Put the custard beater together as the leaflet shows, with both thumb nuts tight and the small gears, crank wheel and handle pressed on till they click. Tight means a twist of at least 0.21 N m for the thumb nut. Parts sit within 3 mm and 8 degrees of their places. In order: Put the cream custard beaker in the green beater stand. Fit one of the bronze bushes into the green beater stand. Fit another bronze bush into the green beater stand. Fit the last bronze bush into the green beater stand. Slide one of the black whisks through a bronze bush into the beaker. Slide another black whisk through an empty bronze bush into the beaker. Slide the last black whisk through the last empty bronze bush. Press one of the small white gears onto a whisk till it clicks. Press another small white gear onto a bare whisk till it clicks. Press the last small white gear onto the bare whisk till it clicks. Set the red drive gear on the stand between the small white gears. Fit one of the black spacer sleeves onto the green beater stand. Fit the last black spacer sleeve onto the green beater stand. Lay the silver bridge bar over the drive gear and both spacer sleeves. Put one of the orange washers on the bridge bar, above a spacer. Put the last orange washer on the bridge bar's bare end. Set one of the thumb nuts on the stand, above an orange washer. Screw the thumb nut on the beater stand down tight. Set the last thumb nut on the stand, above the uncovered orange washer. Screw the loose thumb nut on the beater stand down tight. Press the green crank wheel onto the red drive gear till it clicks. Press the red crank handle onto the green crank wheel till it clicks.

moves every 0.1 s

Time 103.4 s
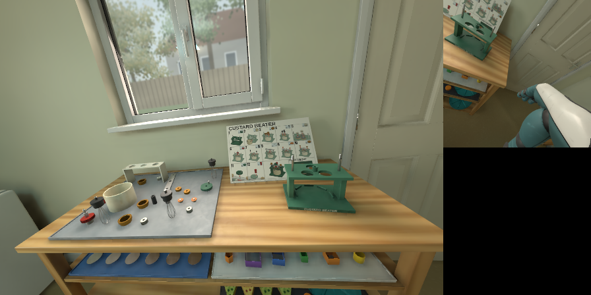C518 R607544265500600500542500591096t515488623i521606624m504606625r487607622l472604602e567492168 E526502

R498498500
E491508
E467530
R499498499 E433560
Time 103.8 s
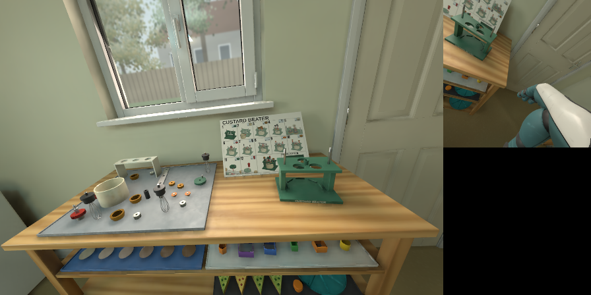C522 R605543273500600500535500594096t515488623i521606624m504606625r487607622l472604602e570490173 E522506

E400590
E377610
E368618
E375612
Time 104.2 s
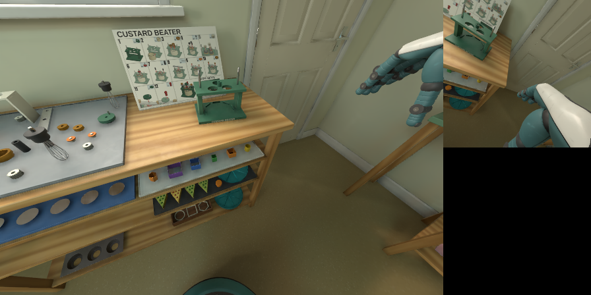C550 R569533322499600500487500599096t515488623i521606624m504606625r487607622l472604602e586481218 E492532

E397592
E431561
hold
hold
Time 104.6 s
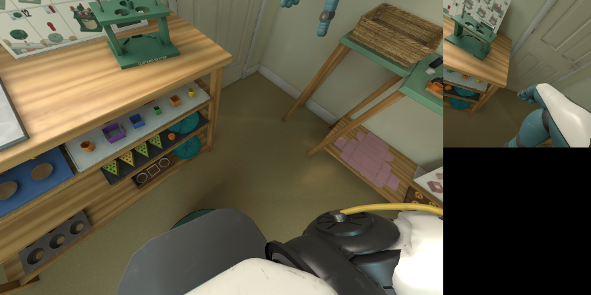C563 R539529343499600500460500591096t515488623i521606624m504606625r487607622l472604602e584477249 E475547

hold
hold
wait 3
R499496498
R499492498e502496501
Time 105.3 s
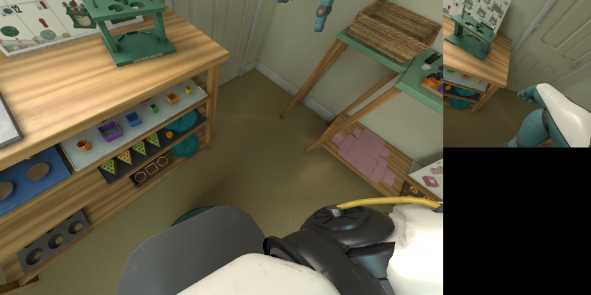C563 R537529344499600500459500591096t515488623i521606624m504606625r487607622l472604602e584477249 E475548

R500487498501500500500e503491500
R501483497e505485500
R501478495501500500500e505482498
R502468492502500501500e506478493
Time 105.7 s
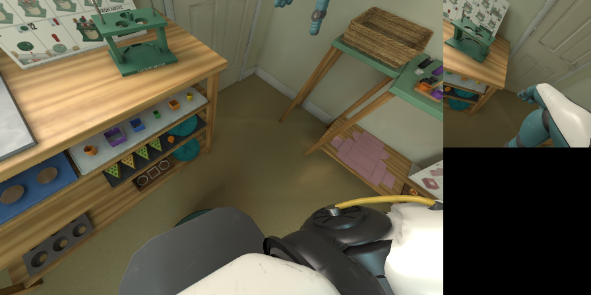C562 R536529346499600501458499591096t515488623i521606624m504606625r487607622l472604602e583477251 E475548

R503459489504500502500e508477487
R505452486505500502500e508476482
R505455487504500502500e508477484
R504461489503500501500e508478487
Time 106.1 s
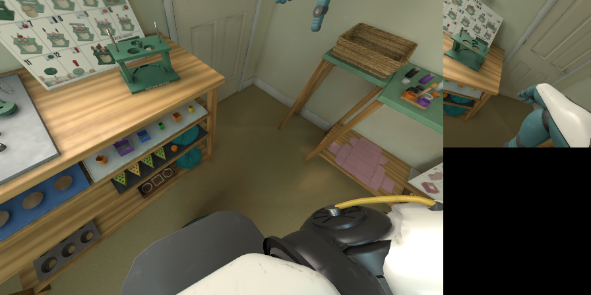C559 R535523348496600507458492590096t515488623i521606624m504606625r487607622l472604602e582479250 E475548

R503463489503500501500e509479488
R503463489503500501500e510479488
R503464489503500501500e509479489
R503464489503500501500e509479490
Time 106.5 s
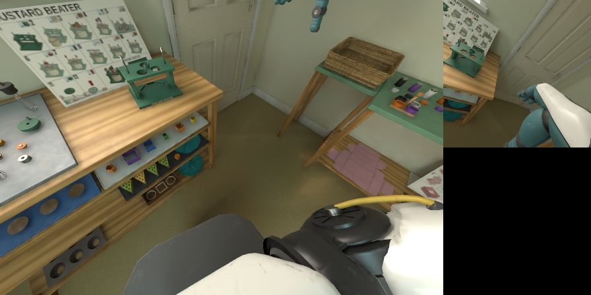C557 R534520349494599511458487590096t515488623i521606624m504606625r487607622l472604602e582480250 E475548

R503464490502500501500e509480490
R503464490502500501500e509480490
R503464490502500501500e509480490
R503465490503500501500e509480491
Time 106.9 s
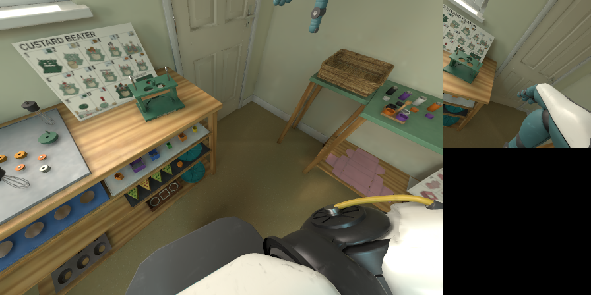C554 R534517350492599515458484589096t515488623i521606624m504606625r487607622l472604602e583482250 E475548

R502465491e509481491
R502466492502500501500e508481492
R501468493502500501500e507480494
R501469493e507481494
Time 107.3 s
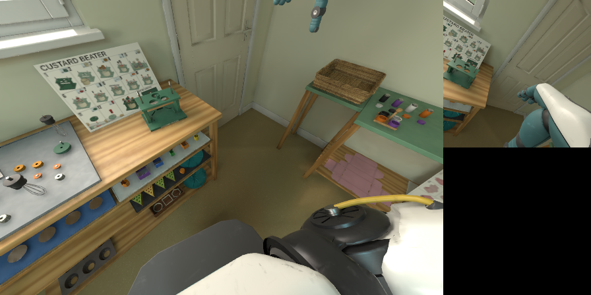C552 R533514351491598518458480588096t515488623i521606624m504606625r487607622l472604602e583483250 E475548

R501469493502500500500e507480494
R501467493e508480494
R501468494502500501500e507480495
R501469495e507481496
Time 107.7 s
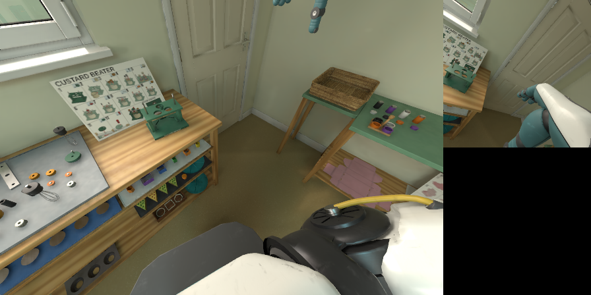C551 R533512352490597521458477588096t515488623i521606624m504606625r487607622l472604602e583484249 E475548

R500470495e506480497
R500471496501500500500e506480497
R500470496e506480497
R499472496501500500500e506480498
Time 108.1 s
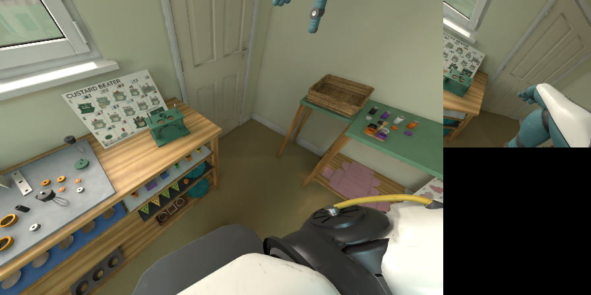C550 R533510352489597522458475587096t515488623i521606624m504606625r487607622l472604602e583484249 E475548

R499472497e506480498
R499473498e505479499
R499475499500500500500e506480501
R498480499e509484502
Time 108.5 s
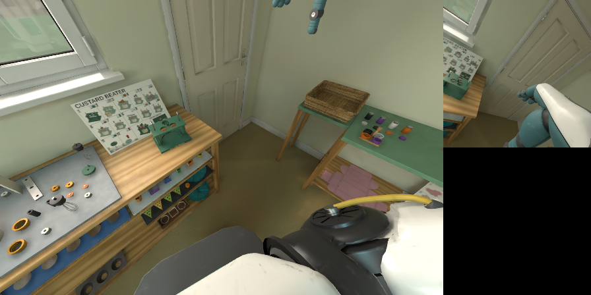C549 R532510352489597523458474587096t515488623i521606624m504606625r487607622l472604602e583485250 E475548

R498485499e509489502
R498489500e507494502
R498494500
hold
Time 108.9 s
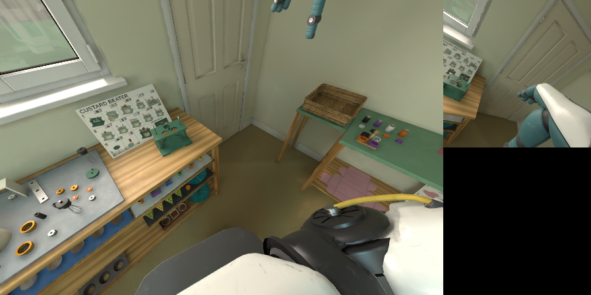C549 R532511352488597523458474587096t515488623i521606624m504606625r487607622l472604602e584486250 E475548

hold
hold
hold
hold
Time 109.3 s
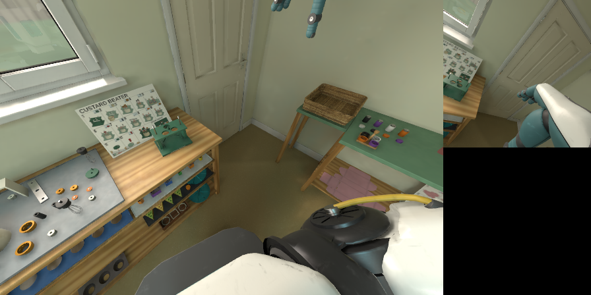C549 R532511352489597523458474587096t515488623i521606624m504606625r487607622l472604602e584486250 E475548

R498498501 B501500502
B502501507
B504503515
B507504523
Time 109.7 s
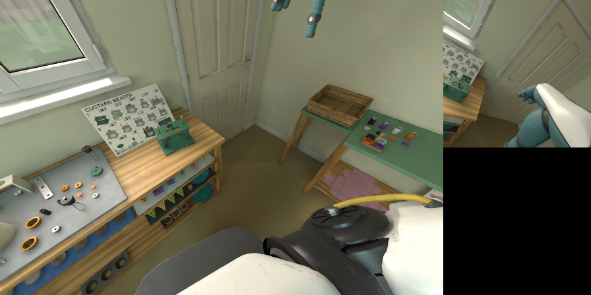C549 R532511353488597523458474587096t515488623i521606624m504606625r487607622l472604602e583486250 E475548

B509505530
B511507537
B514508544
B516509551
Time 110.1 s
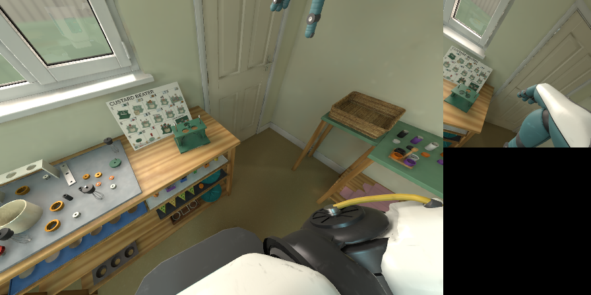C549 R532511353489597523458474587096t515488623i521606624m504606625r487607622l472604602e584485248 E475548

B517510557
B518512562
B519512566
B521513572
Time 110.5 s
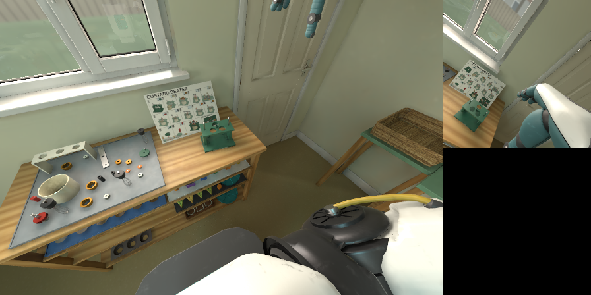C549 R532511352489597523458474587096t515488623i521606624m504606625r487607622l472604602e584485247 E475548

B522514576
B523515579
B524516582
B525516582
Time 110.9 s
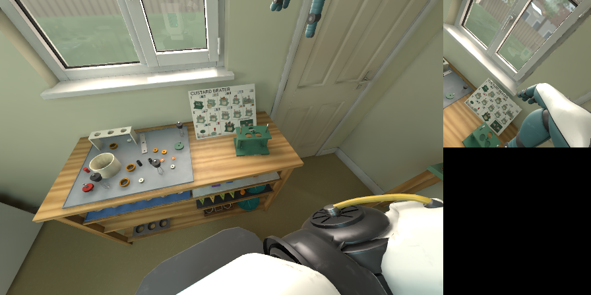C549 R532511352488597523458474587096t515488623i521606624m504606625r487607622l472604602e582485250 E475548

B525516584
B525516586
B524516584
B524516583
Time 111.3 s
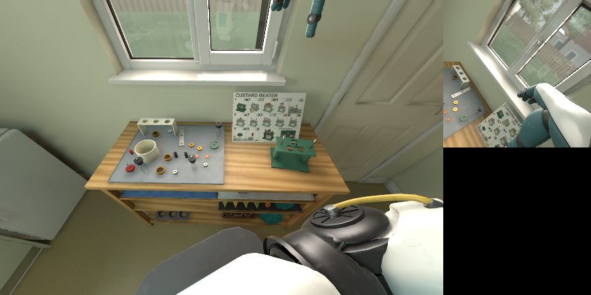C549 R532511352489597523458475587096t515488623i521606624m504606625r487607622l472604602e584485246 E475548

B524516582
B524515580
B523514578
B522514573
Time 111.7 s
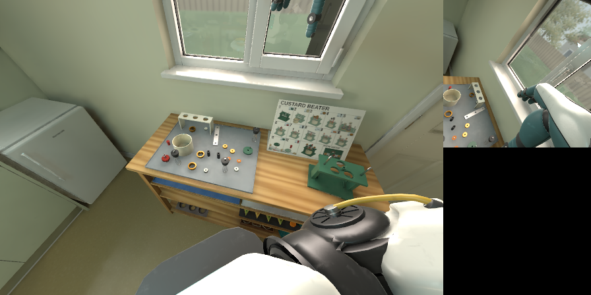C549 R532511352489597523458475587096t515488623i521606624m504606625r487607622l472604602e585485246 E475548

B520513569
R498497498501500500500 B519512563
R499497497 B517511559
B516510553
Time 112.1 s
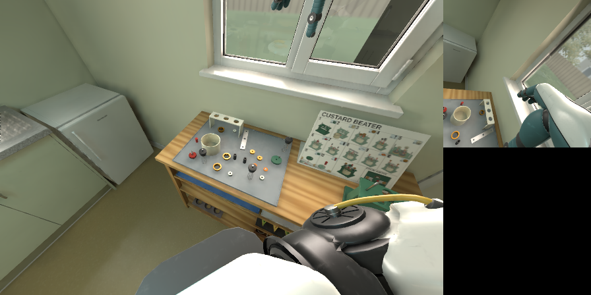C549 R532511352489597523458474587096t515488623i521606624m504606625r487607622l472604602e585486247 E475548

B514508546
B512507540
B509505533
B507504525
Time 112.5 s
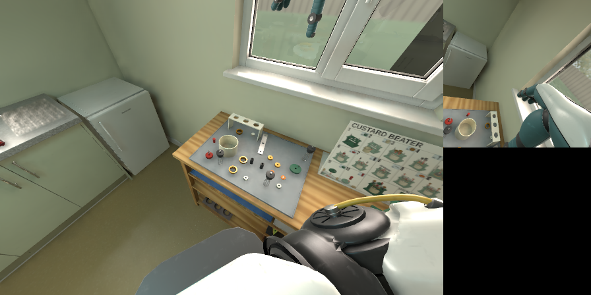C549 R532511352489597523458474587096t515488623i521606624m504606625r487607622l472604602e585486248 E475548

B506503518
B503502510
hold
hold
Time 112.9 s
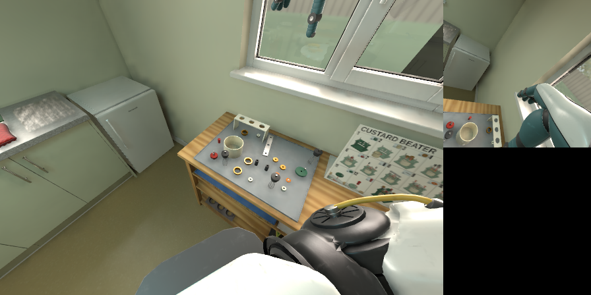C549 R532511352489597523458474587096t515488623i521606624m504606625r487607622l472604602e584486250 E475548

hold
hold
hold
hold
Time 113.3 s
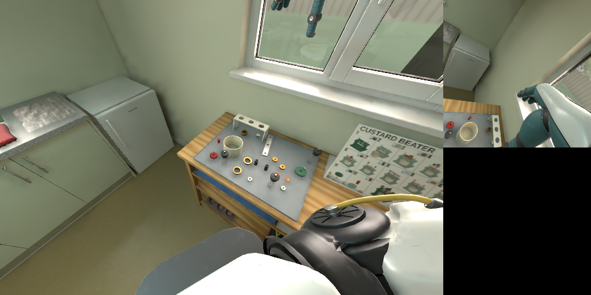C549 R532511352488596524458474587096t515488623i521606624m504606625r487607622l472604602e584486250 E475548

hold
R498500501
R500502503
R502504505499499499500
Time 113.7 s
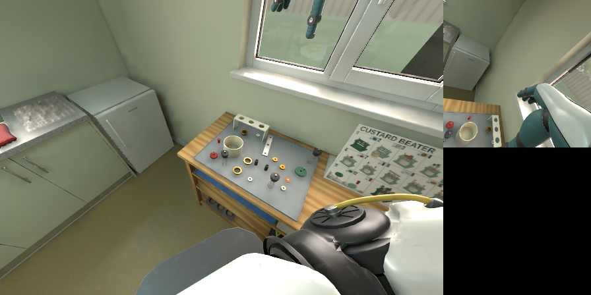C549 R533512353489597523458474587096t515488623i521606624m504606625r487607622l472604602e585487251 E475548

R503507508
R504510510498499499500
R505513512498499498500
R506515514498499498500
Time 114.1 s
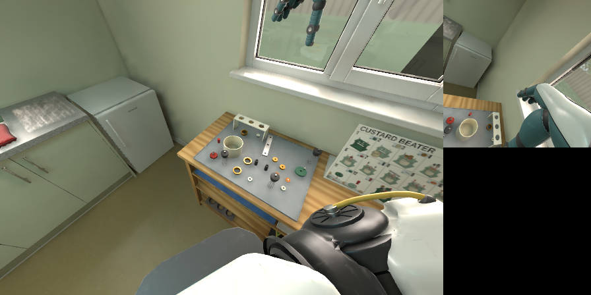C549 R536517357490597521456477587096t515488623i521606624m504606625r487607622l472604602e589490256 E475548

R506518516497499498500
R507522517497499498500
R508525519498499497500
R509528520498500497500
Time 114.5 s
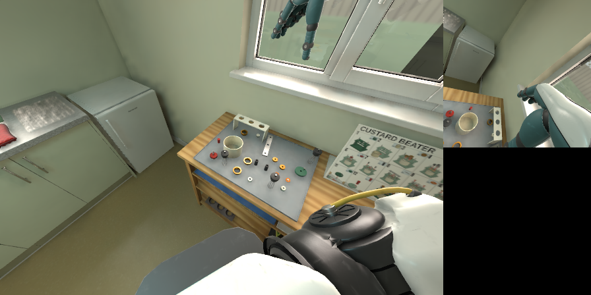C549 R540527364493598517454482587096t515488623i521606624m504606625r487607622l472604602e595498266 E475548

R509530521498500498500
R508533521498500498500
R507537521497501498500
R507539521497501498500
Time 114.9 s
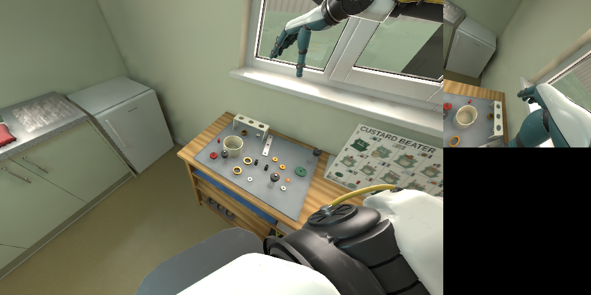C549 R544542373495599513455486588096t515488623i521606624m504606625r487607622l472604602e601512278 E475548

R506541521498501498500
R505543520499502498500
R504544517498503498500
R503545515498504498500
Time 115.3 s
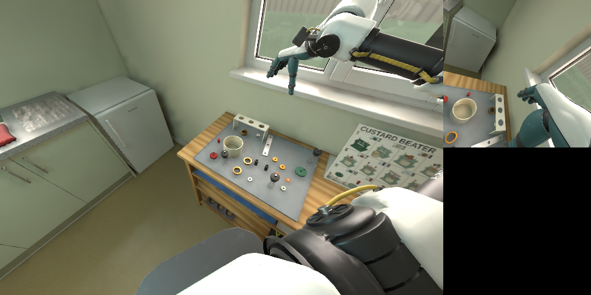C549 R547561380497599510457490590096t515488623i521606624m504606625r487607622l472604602e605531289 E475548

R502546514498504499500
R501546512499504499500
R500546509498505499500e497558512
R499545506498505499500e493554509
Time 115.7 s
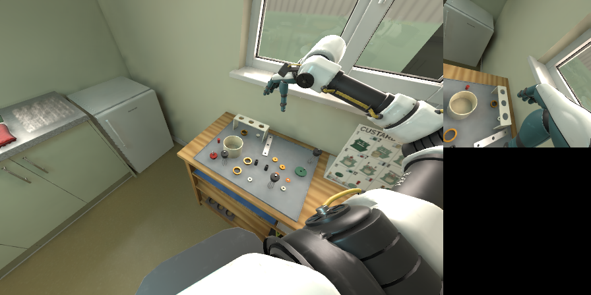C549 R548581385498600507463493593096t515488623i521606624m504606625r487607622l472604602e604553295 E475548

R498543504498506499500e493549505
R497542502498506500500
R497539500498506500500
R497535499498505499500
